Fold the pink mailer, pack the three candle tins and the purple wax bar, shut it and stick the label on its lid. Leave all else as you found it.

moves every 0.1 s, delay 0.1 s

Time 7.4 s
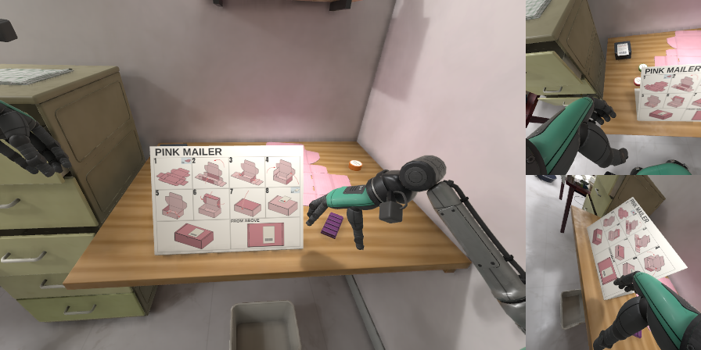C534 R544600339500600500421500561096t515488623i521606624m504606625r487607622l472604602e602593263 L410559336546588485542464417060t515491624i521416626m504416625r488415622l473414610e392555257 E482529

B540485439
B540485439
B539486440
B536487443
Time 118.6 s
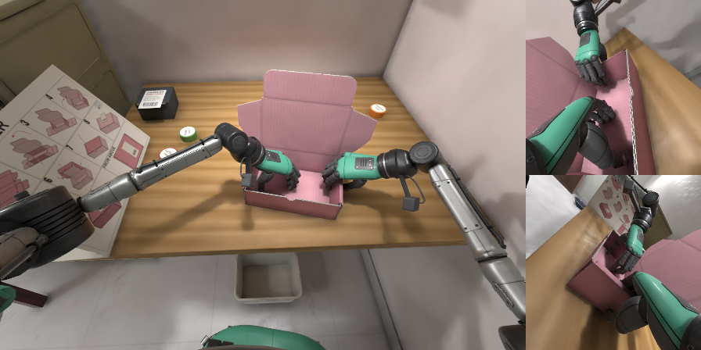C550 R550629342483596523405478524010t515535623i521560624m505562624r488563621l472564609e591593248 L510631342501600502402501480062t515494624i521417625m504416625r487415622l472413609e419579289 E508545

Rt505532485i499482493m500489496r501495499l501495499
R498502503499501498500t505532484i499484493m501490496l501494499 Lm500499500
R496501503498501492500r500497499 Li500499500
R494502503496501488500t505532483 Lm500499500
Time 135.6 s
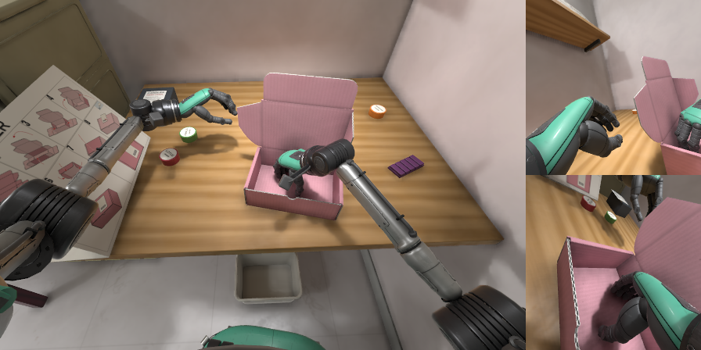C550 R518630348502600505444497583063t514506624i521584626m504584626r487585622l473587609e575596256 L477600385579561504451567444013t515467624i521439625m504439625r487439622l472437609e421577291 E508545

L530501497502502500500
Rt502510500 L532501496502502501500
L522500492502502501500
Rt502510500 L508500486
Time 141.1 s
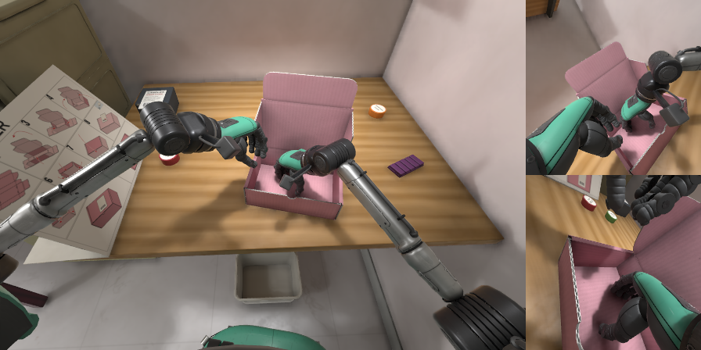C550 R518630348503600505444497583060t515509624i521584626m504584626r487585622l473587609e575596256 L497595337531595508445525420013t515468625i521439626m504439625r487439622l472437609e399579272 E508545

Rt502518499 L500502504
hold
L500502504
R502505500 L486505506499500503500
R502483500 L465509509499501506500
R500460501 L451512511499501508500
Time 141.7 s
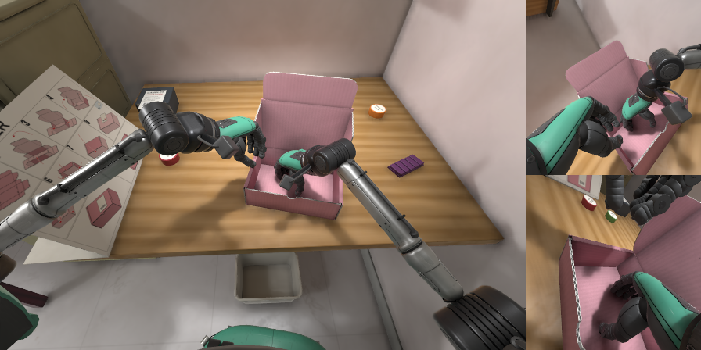C550 R518630347503600504444498583056t515513625i521584626m504584626r487585622l473587609e575596256 L495595338530595508445524420013t515468625i521439626m504439625r487439622l472437609e397578271 E508545

R499446497t499492501 L447511508498501508500
R497451482t498485501 L448510506498502508500
R495462468t498485501 L449511508498502508500
R501475459500501500500t499492500 L451512513498501508500
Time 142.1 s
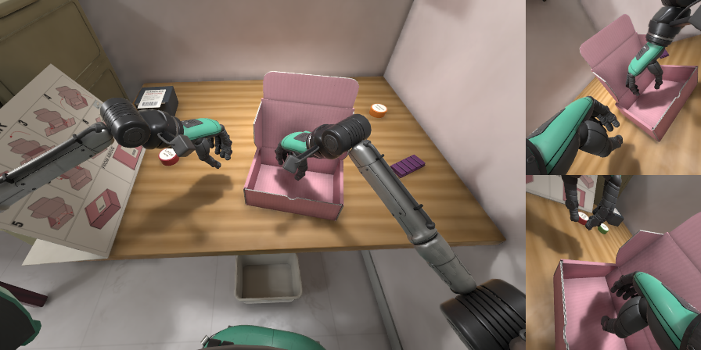C551 R518611344501600508444494583051t516518625i521584626m504584626r487585622l473587609e577594257 L473600341519598505441516421013t515468625i521439626m504439625r487439622l472437609e386566264 E508545

R511486456500503501500 L453512520498501508500
R528494465499505501500 L456510528499502509500
R544498478499508501500 L461509534499502509500
R553500488499509501500 L464509538499501508500
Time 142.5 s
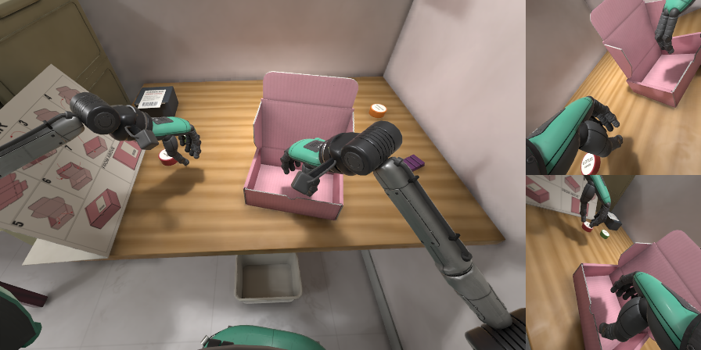C551 R522604327500600509448493585059t515510625i521584626m504584626r487585622l473587609e585596247 L453605349507600503438507422013t515468625i521439626m504439625r487439622l472437609e383560262 E508545

R555501491499509502500 L465510539498501508500
R555501492499509502500 L465511539498501509500
R555501492499510501500 L465511538499501509500
R555500492500510501500e520491468 L471521531500501507500
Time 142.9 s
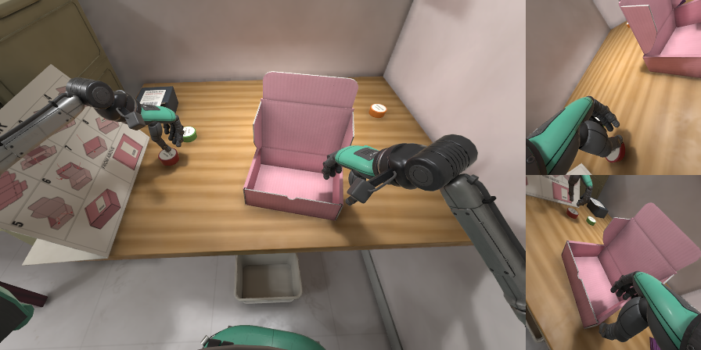C551 R545604323498600508459492591059t515510625i521584626m504584626r487585622l473587609e597594233 L437609365496600500436497423013t515468625i521439626m504439625r487439622l472437609e389565271 E508545

R555500492500509501500e516491468 L480534522500501505500
R554500494500509501500 L489531511
R554500499499510501500 L496515504501500502500
R547501514499511502500
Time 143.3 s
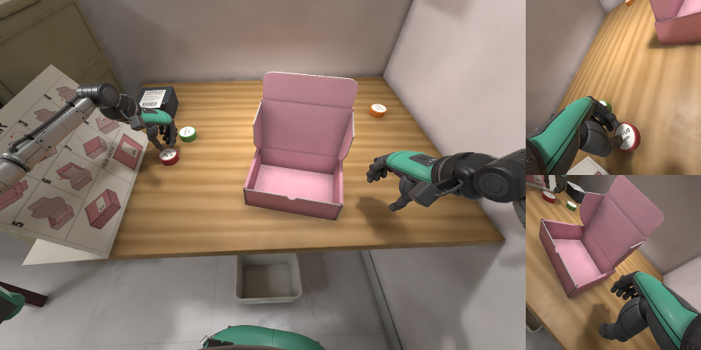C551 R568603320498600509472491596059t515510625i521584626m504584626r487585622l473587609e604590220 L427620375489599499435492424013t515468625i521439626m504439625r487439622l472437609e396568278 E508545

R537500532500510502500
R528499545500510501500
R523499550500510501500
R521499552500510501500
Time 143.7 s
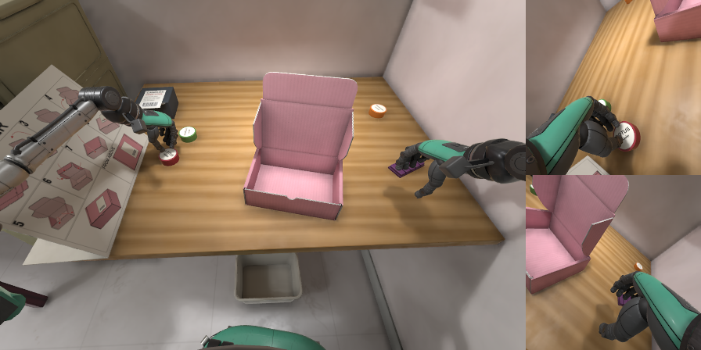C551 R584603331496600508487491599059t515510625i521584626m504584626r487585622l473587609e605588226 L427621375488599500435492424013t515468625i521439626m504439625r487439622l472437609e396569278 E508545

R520499551501509501500
R520499551501509501500
R520499551501510501500
R520498552501510501500
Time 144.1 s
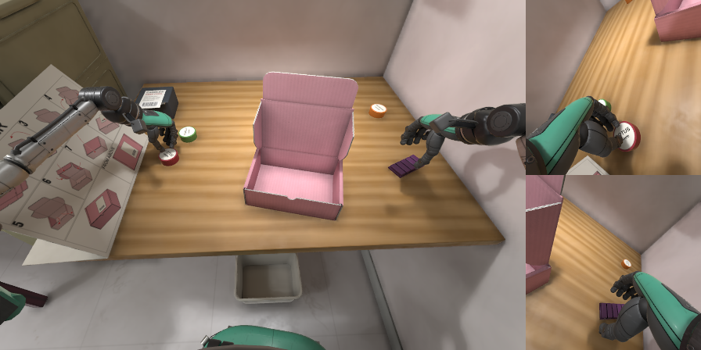C551 R594603352494599509501491600059t515510625i521584626m504584626r487585622l473587609e601586245 L427621375488599500435492424013t515468625i521439626m504439625r487439622l472437609e396569278 E508545

R520499552501510501500
R520499552501509501500
R520498551501509500500
R513498537501507500500
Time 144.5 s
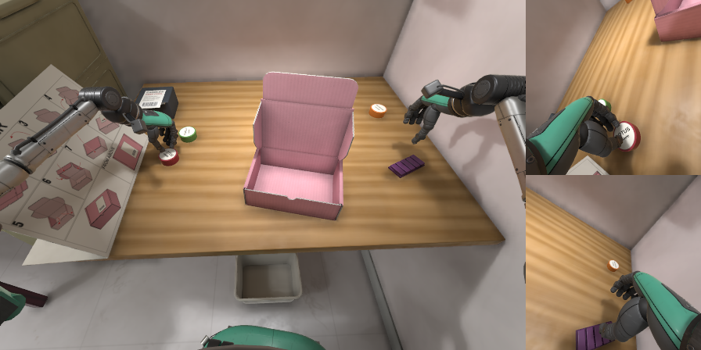C551 R603603374492599509515492598059t515510625i521584626m504584626r487585622l473587609e595577264 L427621375488599500435492424013t515468625i521439626m504439625r487439622l472437609e396569277 E508545

R504498517
hold
hold
hold
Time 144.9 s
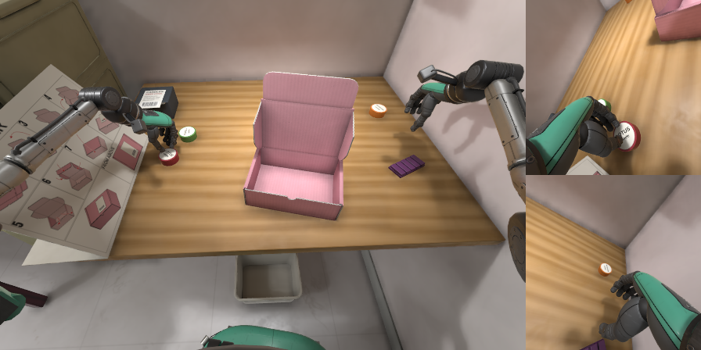C551 R607603383492599510521492597059t515510625i521584626m504584626r487585622l473587609e591569272 L427621375488599500435492424013t515468625i521439626m504439625r487439622l472437609e396569277 E508545

R500500500
hold
R499499498 L500499498
R499498497 L500497496
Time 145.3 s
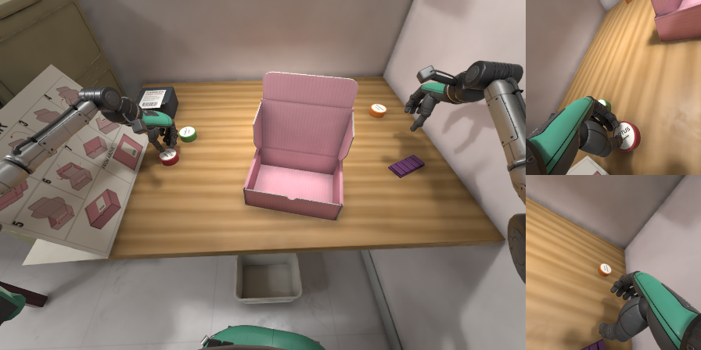C551 R607603383493599511521491597059t515510625i521584626m504584626r487585622l473587609e591570272 L427621375488599500435492424013t515468625i521439626m504439625r487439622l472437609e396569277 E508545

L500498497
hold
R500500499
hold
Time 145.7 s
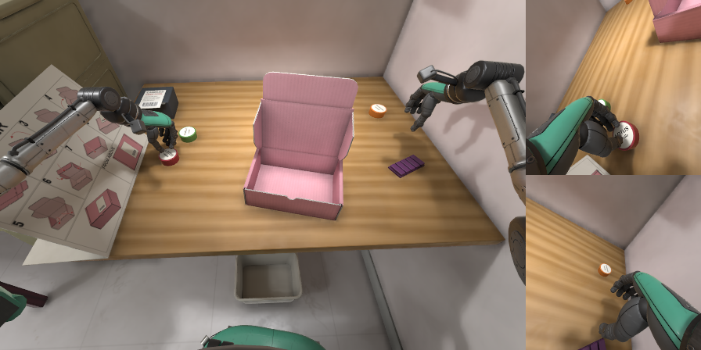C551 R606602383493599511521491597059t515510625i521584626m504584626r487585622l473587609e591570272 L427620375488599500435492424013t515468625i521439626m504439625r487439622l472437609e396568277 E508545

hold
Rt500497500i500504500m500502500r500498499
Rt500490501i501511501m501508501r500482494l501491500
Rt500483499i502516500m501515500r501461475l504469493
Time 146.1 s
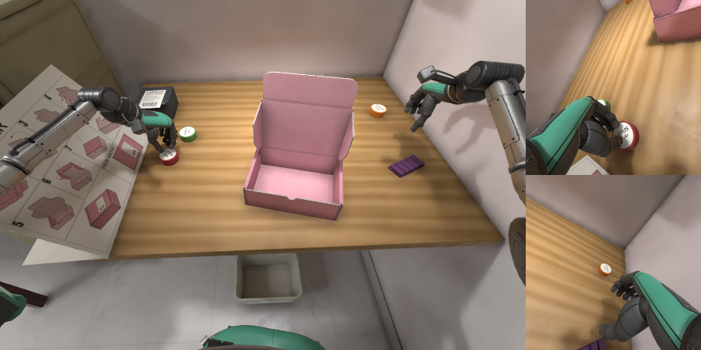C551 R606602382493599511521491597063t515508625i521587626m504586626r487583621l473586610e591571272 L427620375488599500435492424013t515468625i521439626m504439625r487439622l472437609e396568277 E508545

Rt501482498i502513499m502518500r502462457l506453470
Ri502510498m502514499r498478457l504466456
Rm501507499r500495473l501486462
Rr502499488l500500481
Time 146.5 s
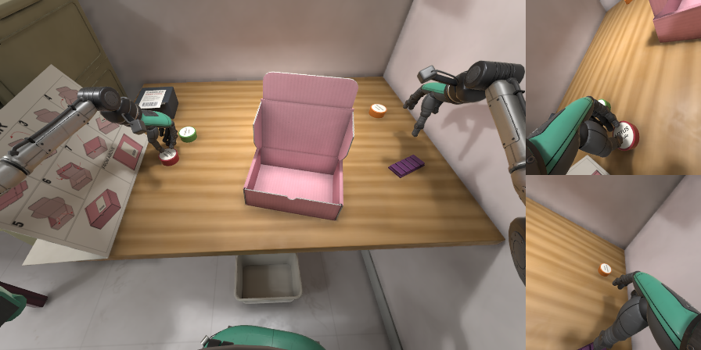C551 R606602382493599511521491597096t515488623i524605625m506605626r488541574l478538573e591571272 L427620375488599500435492424013t515468625i521439626m504439625r487439622l472437609e396568277 E508545

Rl501500495
Rr501500498l501500498
Rr500500499l501500498 Lt500505501i501492501m500497501r500501499
Rr500500499 Lt500519503i502477503m500484503r501512491l502506497
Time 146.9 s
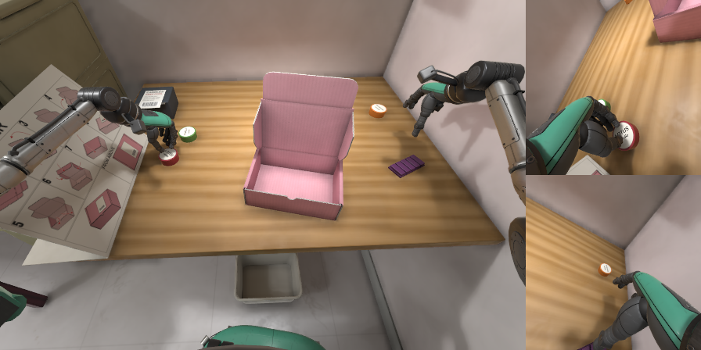C551 R606602382493599511521491597096t515488623i524606624m506606625r490540567l479538562e591571272 L427620375488599500435492424014t515468625i521439626m504439625r487439622l472437609e396568277 E508545

Lt500534501i502464501m501471503r502522472l506520485
Lt500537497i502466497m502468501r502519456l507525467
Lt500526495i501479495m502471497r501507462l505516460
Lr500500478l501504471
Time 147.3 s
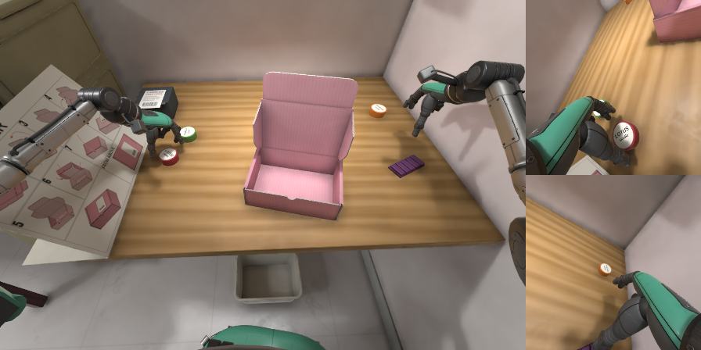C551 R606602382493599511521491597096t515488623i524606624m506606625r490540566l479539560e591571272 L427620375488599500435492424077t515499626i523403627m505411629r490461592l479458592e396568277 E508545

Lr500497491
Lr500499495l500500496
Lr500499497l500500498
Lr500500498l500500498
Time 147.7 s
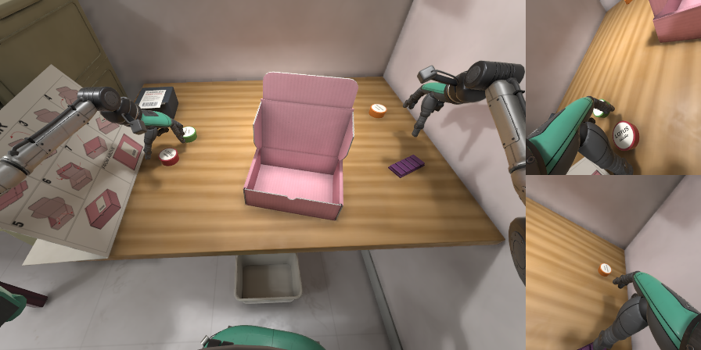C551 R606602382493599511521491597096t515488623i524606624m506606625r490540566l479539560e591571272 L427620375488599500435492424096t515512623i523398626m506394625r490460568l479462563e396568277 E508545

hold
Ll500500498
hold
Ll500499499
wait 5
L498512501t500491502i501500500m500503500
L497523501t500485502i500506500m500508500
L498525501t500483501i500509499m500512500
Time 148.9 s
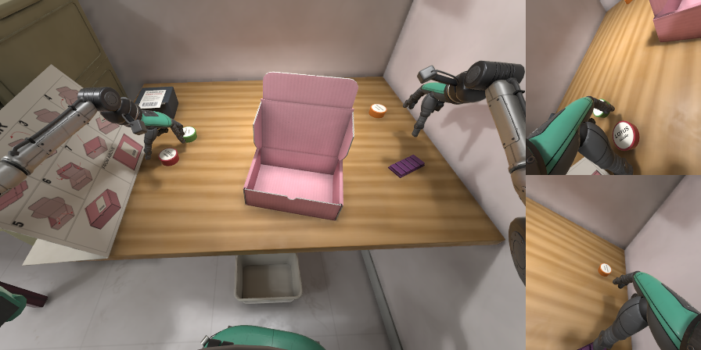C551 R606602382493599511521491597096t515488623i524606624m506606625r490540566l479539560e591571272 L427622375488599500435492424096t515510623i523399626m506395625r490460566l478461560e396569277 E508545

L499517500t500488500i500508499m500512500
L499508500t500489500i500508499m501512500
L500502499t500487500i500511500m501512500
Lt500485500i500512500m500512500
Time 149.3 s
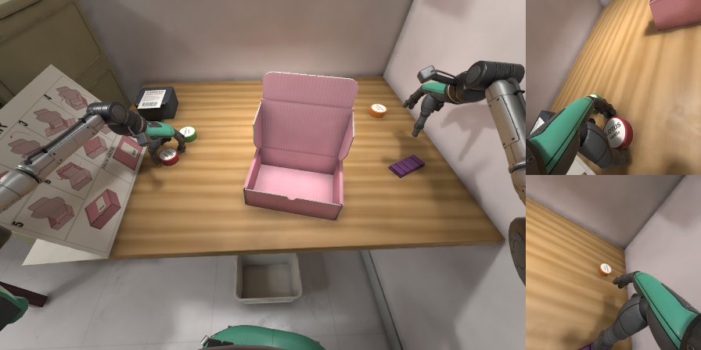C551 R606602382493599511521491597096t515488623i524606624m506606625r490540566l479539560e591571271 L426630375488599500435492424067t515492624i523410625m506410625r490460566l478461560e398571277 E508545

Li500512500m500512500
Lt501500500i500501500m500501500
Lt501493499i500502500m500501499r500500498l501500498
L500498500t501485498i499503500m500503499r500500497l501500497
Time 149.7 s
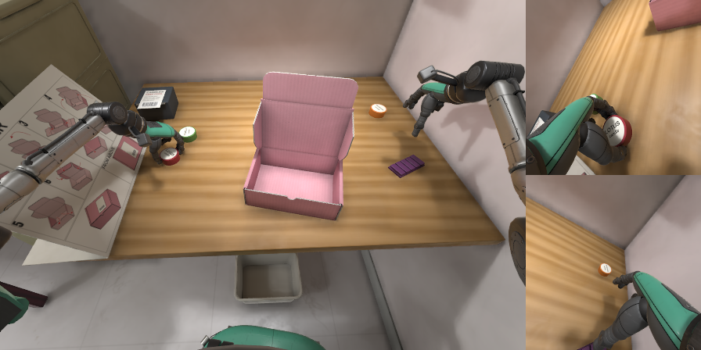C551 R606602382493599511521491597096t515488623i524606624m506606625r490540566l479539560e591571272 L427630375488599500435492424052t514486625i524419626m507419626r490460566l478461560e398571277 E508545

L500490500t501485498i499506500m500505499r500500497
L500479500t501485497i499508499m500508498r500500497l501500497
L501464499500501500500t501486498i500509499r500500497
L505455495500502500500r500500497l501500498
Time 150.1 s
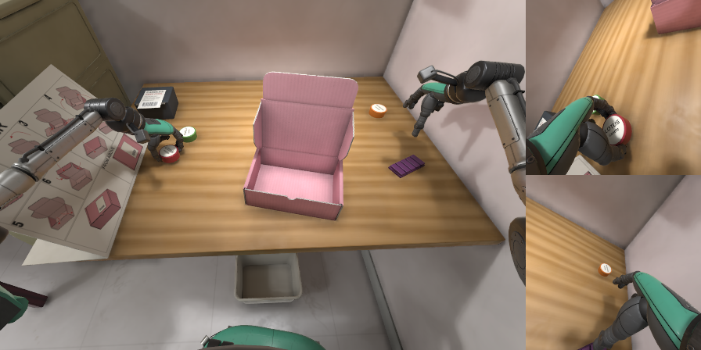C551 R606602382493599511521491597096t515488623i524606624m506606625r490540566l479539560e591571271 L427626375488599500435492424052t515484624i523417626m507417625r490460563l479461557e397570277 E508545

L517460485500503500500r500500497l500500498e487485495
L528473474499504500500
L536485467499504500500m499507499r500499497l500500498
R500500500 L538491464499503500500
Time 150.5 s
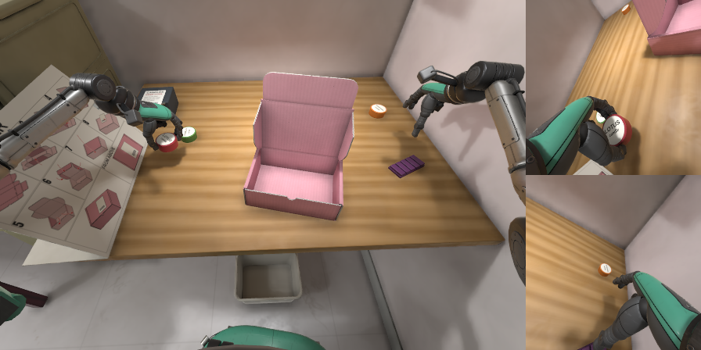C551 R606602382493599511521491597096t515488623i524606624m506606625r490540566l479539560e591571272 L433611369488599500432492427052t515485624i524418625m507418625r490460560l479461554e392565275 E508545

L539493463500503500500
L539493464500503499500m500507499r500499498l500499499
L539493464499503499500
L539493464499503500500
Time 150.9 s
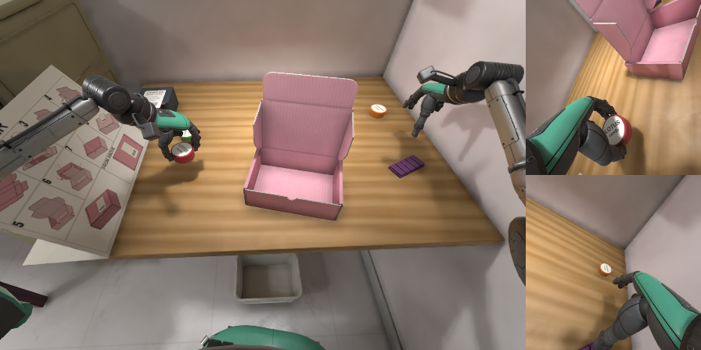C551 R606603382493599511521491597096t515488623i524606624m506606625r490540566l479539560e591570272 L447608356487599501429492430051t515485624i524418625m506418625r490459558l479461553e388564270 E508545

L540493465499503500500r499499499l500499499
L541493466500503499500
L543495471500503499500
L547497476499503500500
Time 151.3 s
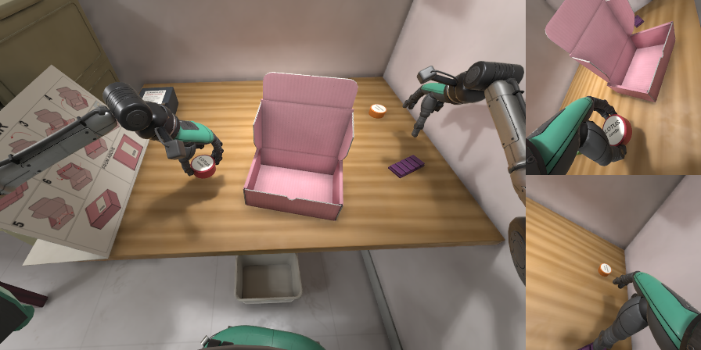C551 R606602382493599511521491597096t515488623i524606624m506606625r490540566l479539560e591570272 L466604339488599501426492433051t515485624i524418625m506418625r490458556l478459551e389566269 E508545

L550498482499503500500
L552499487500503500500
L552499493500503500500
L551499500500503499500
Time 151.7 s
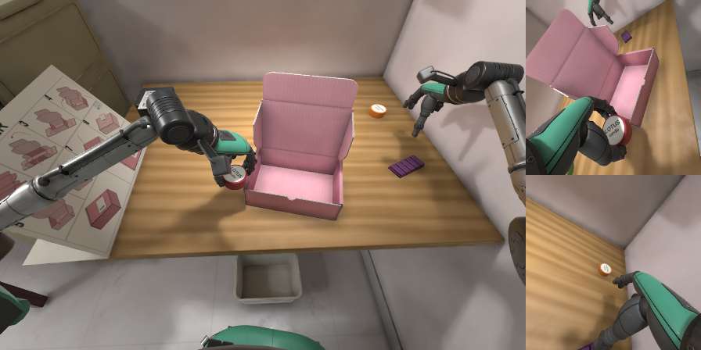C551 R606602382493599511521491597096t515488623i524606624m506606625r490540566l479539560e591570272 L486604330488599501423492436051t515485624i524418625m506418625r490458556l478459551e400574277 E508545

L543501515500503499500
L533506527
L518521529500501500500
L506537522
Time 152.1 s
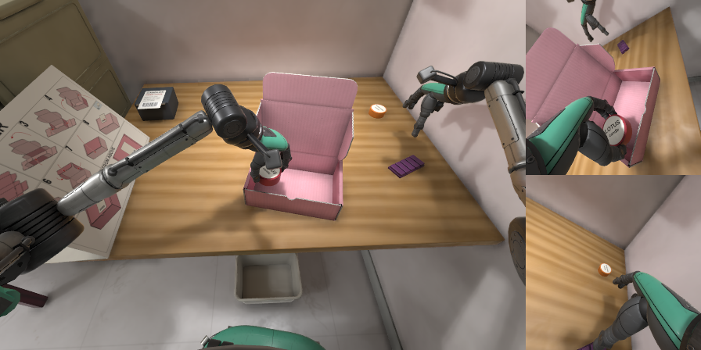C551 R606602382493599511521491597096t515488623i524606624m506606625r490540566l479539560e591570272 L503604334488599501421492439051t515485624i524418625m506418625r490458556l478459551e417578287 E508545

L500549512
L498550504e498512489
L498539500e497509491
L498524500e498505494
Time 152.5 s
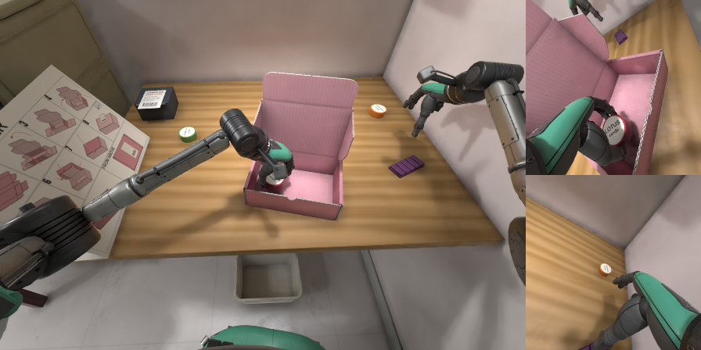C551 R606602382493599511521491597096t515488623i524606624m506606625r490540566l479539560e591570272 L507622342488599501421491440051t515485624i524418625m506418625r490458556l478459551e421582285 E508545

L499510501t500485497i498508499m501506499r500499500l500499500
L499504500
hold
hold
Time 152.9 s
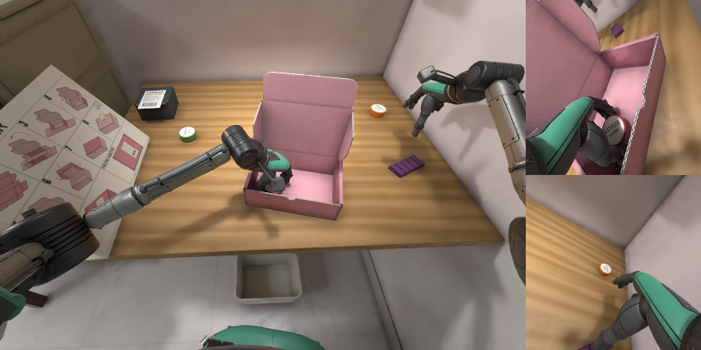C551 R606602382493599511521491597096t515488623i524606624m506606625r490540566l479539560e591570272 L506629342488599501421492439051t514484624i524418625m507418625r490457556l478458551e420584283 E508545

L500498500t500489499i499506500m500505500
L500495500t500496500i500502500m500502500
L500485500t500501500i500499500m500499500
L500474500t500501500i500499500
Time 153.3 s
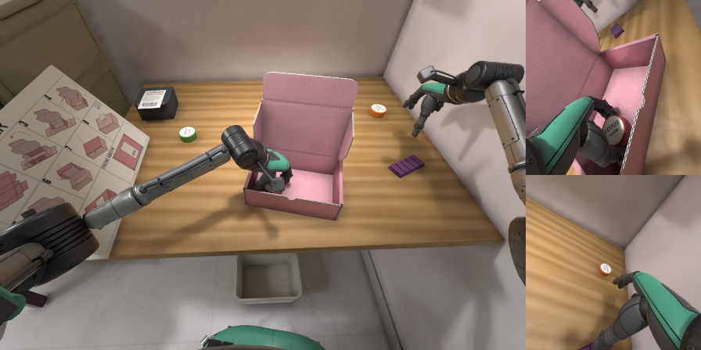C551 R606602382493599511521491597096t515488623i524606624m506606625r490540566l479539560e591570272 L506628342488599502421492439052t514485624i524417625m506418625r490457556l478458551e420584284 E508545

L500461500t500501500i500498500m500498500
L499453497t500502500i500498500m500498500
L497458482500500500500t501508500i500494500m500494500r500501502l500501501
L492468468i500496500m500496500r500502506l501502505
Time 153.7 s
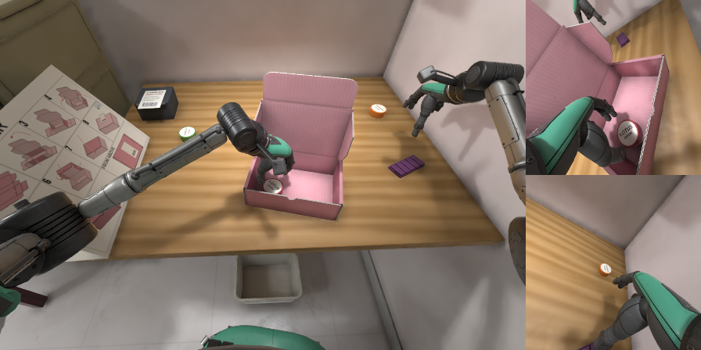C551 R606602382493599511521491597096t515488623i524606624m506606625r490540566l479539560e591570272 L506614341489599502421492439056t514487624i524415625m507416625r490457556l478458551e419580287 E508545

L477480469499503496500i500499500m500498500r500501504l501501503
L461488479498506492500r501503504l501501505
L449494491497508490500r500502504l500500503
L445497500496508489500
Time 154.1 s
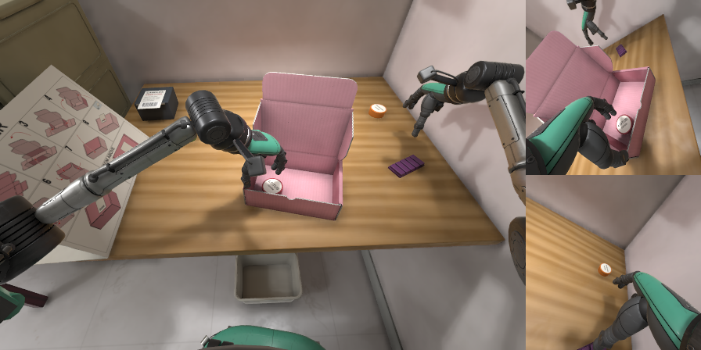C551 R606602382493599511521491597096t515488623i524606624m506606625r490540566l479539560e591570272 L497604331494600502418496443067t515494624i524412625m507412625r490459561l478460555e407577281 E508545

L444498505496508489500r500500502l500500502
L447497506497508489500r500500502
L467497504499505493500r500499502
L488499501l501501501
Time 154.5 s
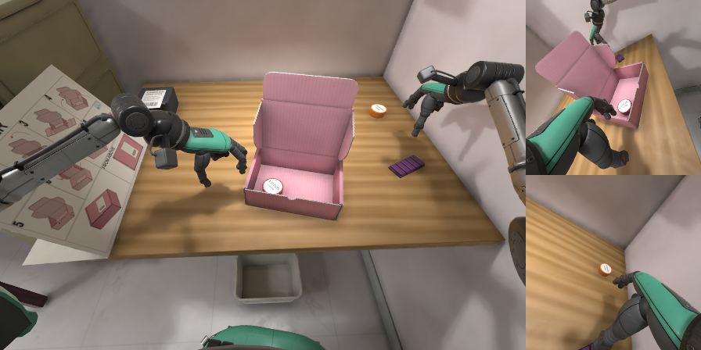C551 R606602382493599511521491597096t515488623i524606624m506606625r490540566l479539560e591570272 L476602331510599497412507453067t515494624i524412625m507412625r490461565l478460559e388567266 E508545

hold
hold
L500500500
hold
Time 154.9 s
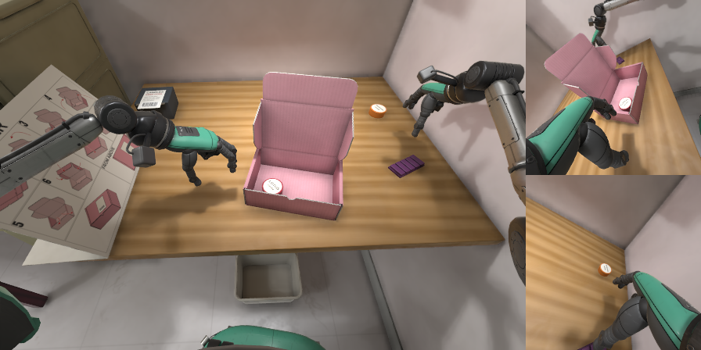C551 R606602382493599511521491597096t515488623i524606624m506606625r490540566l479539560e591570272 L473602332512599497412509454067t515494624i524412625m507412625r490460566l479461560e386565265 E508545

B500498504
B500490514
B501479528
B502468543
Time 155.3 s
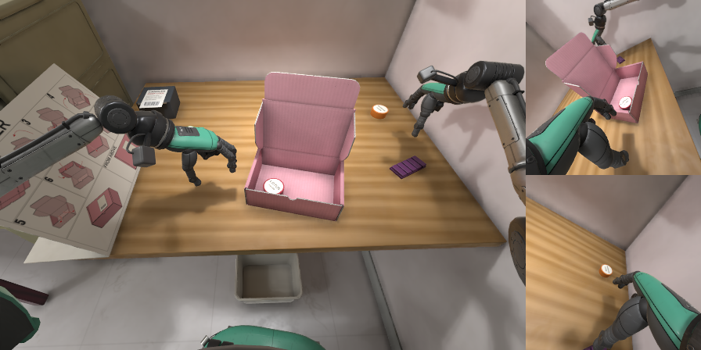C551 R607602382493599511521491597096t515488623i524606624m506606625r490540566l479539560e592570272 L473602332512599497412509454067t515494624i524412625m507412625r490460566l479461560e387565264 E508545

B503459556
B504452565
B505449571
B505447574
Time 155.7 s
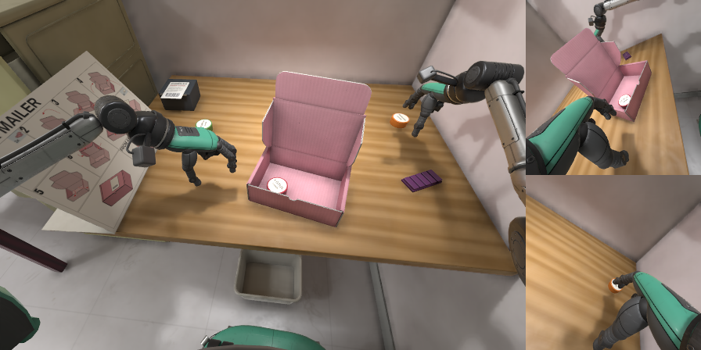C551 R606602382493599511521491597096t515488623i524606624m506606625r490540566l479539560e591571272 L473602332512599497412509454067t515494624i524412625m507412625r490460566l479461560e386565265 E508545

B505448573
B504451569
B504457561
B502464550
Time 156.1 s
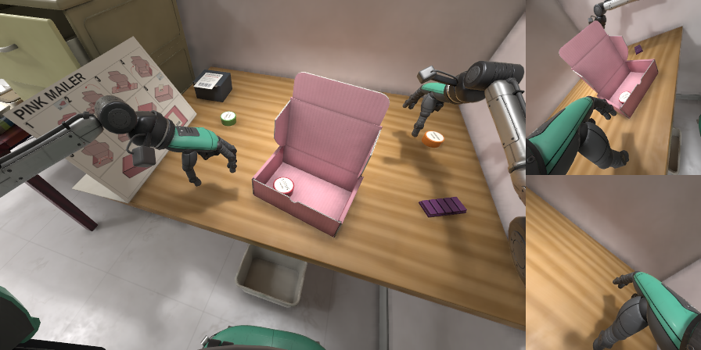C551 R606602382493599511521491597096t515488623i524606624m506606625r490540566l479539560e591570272 L472602332512599497412509454067t515494624i524412625m507412625r490460566l479461560e385565265 E508545

B501473537
B501484522
hold
hold
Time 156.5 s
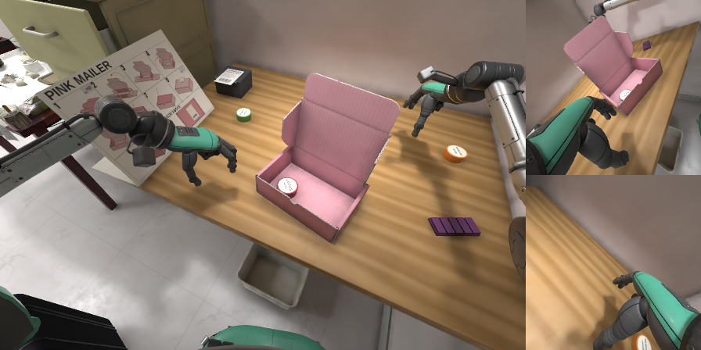C551 R606603382493599511521491597096t515488623i524606624m506606625r490540566l479539560e590570272 L472602332512599497412509454067t515494624i524412625m507412625r490460566l479461560e385565264 E508545

hold
hold
hold
hold
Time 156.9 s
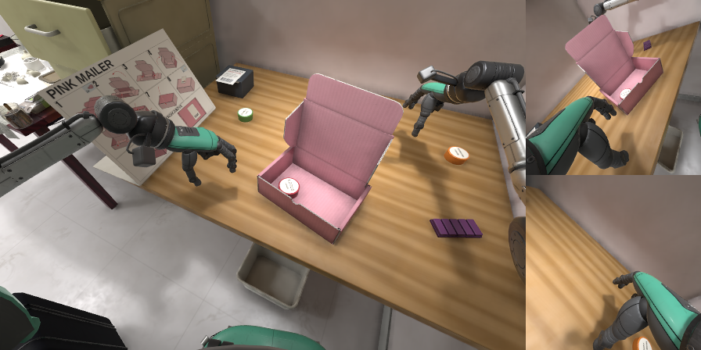C551 R606602382493599511521491597096t515488623i524606624m506606625r490540566l479539560e592570272 L473602332512599497412509454067t515494624i524412625m507412625r490460566l479461560e386565265 E508545

hold
hold
hold
R500499500 L500499500
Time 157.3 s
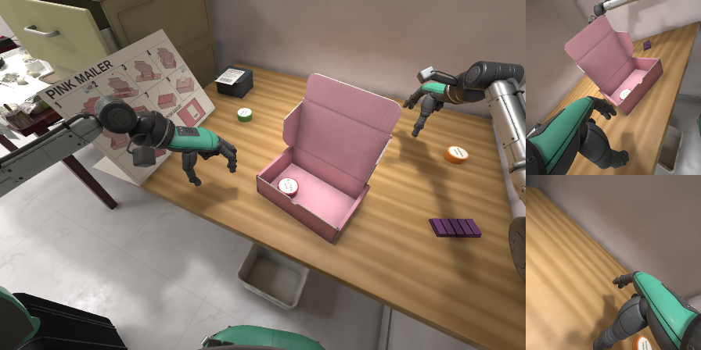C551 R606602382493599511521491597096t515488623i524606624m506606625r490540566l479539560e591570272 L472602332512599497412509454067t515494624i524412625m507412625r490460566l479461560e386565265 E508545

Re501503500 Le499502501
R500498500e502507501 Le499504502
Re503511501 L500499500e498507502
Re504512502 Le498508503
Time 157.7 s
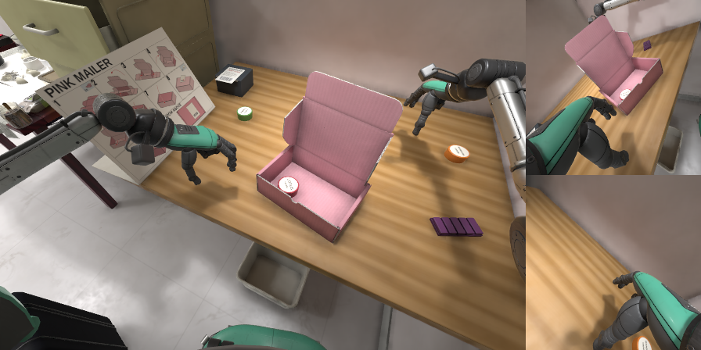C551 R606601382493599511521491597096t515488623i524606624m506606625r490540566l479539560e591570272 L472601331512599497412509454067t515494624i524412625m507412625r490460566l479461560e386565265 E508545

Re505514502 Le498510504
Re505516503 L500498499e497511505
R500498500e505518504 Le497513505
Re505519505 Le498514506
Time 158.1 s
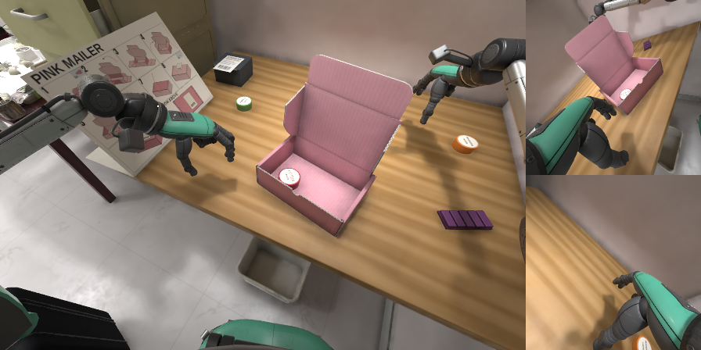C552 R606594379493599511521491597096t515488623i524606624m506606625r490540566l479539560e593569270 L472594328512599497412509454067t515494624i524412625m507412625r490460566l479461560e384562264 E508545

Re505519506 Le498515507
Re506519506 Le498515508
Re506519507 Le498516508
Re505519508 Le499517508
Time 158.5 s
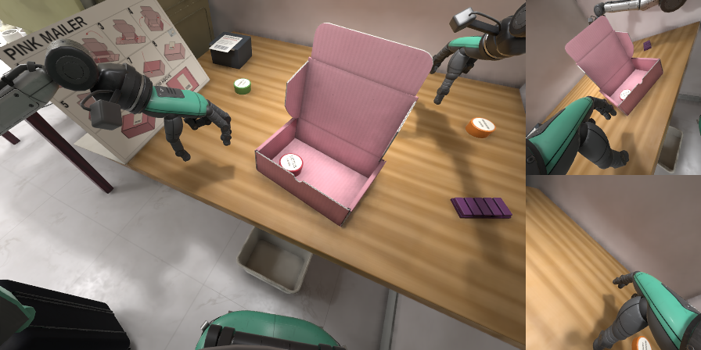C555 R605583375493599511521491597096t515488623i524606624m506606625r490540566l479539560e594567268 L471583324512599497412509454067t515494624i524412625m507412625r490460566l479461560e383557262 E508545

Re505519508 Le499517509
Re505519509 Le500518510
Re505519509 Le500518510
R500499500e504516509 Le500517509
